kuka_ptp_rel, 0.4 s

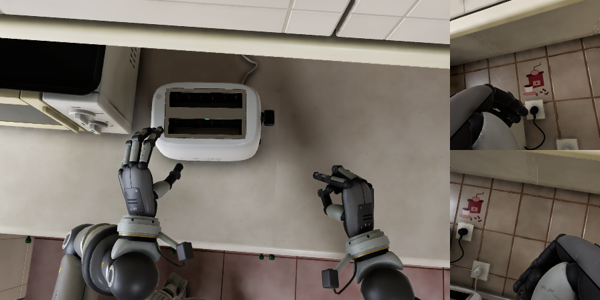R joints 75 30 -41 106 55 -50 46, 655 16 305, 23 72 -66, 81 23 53, 0, tips 18 37 67, 14 40 105, 5 37 62, -8 34 56, -18 33 50. L joints 52 28 -14 143 -15 -102 64, 566 254 325, 83 2 -55, -39 -69 -62, 63, tips 12 -1 105, 18 -78 105, 3 -77 105, -10 -78 102, -23 -79 90. Torso joints 231. Camera 512 111 1001, 15 9 -98, 50 -87 0

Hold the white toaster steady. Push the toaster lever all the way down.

R: PTP_REL {A1 4.34, A2 -3.42, A3 -7.00, A4 -11.52, A5 11.67, A6 1.61, A7 -22.76}
L: PTP_REL {A1 -3.86, A2 4.84, A3 0.12, A4 0.31, A5 6.87, A6 -2.89, A7 -7.65}
L: GRIP(63.2)
